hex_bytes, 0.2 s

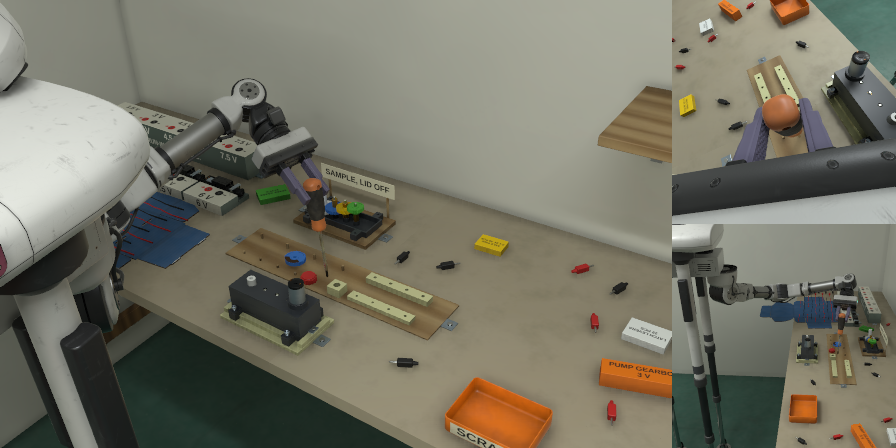R -85 711 1198, 53 56 -64, -77 1 -63, 33. Camera 892, -3 55 84, 100 6 0

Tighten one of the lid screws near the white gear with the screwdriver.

7FB7FE804800800800B80
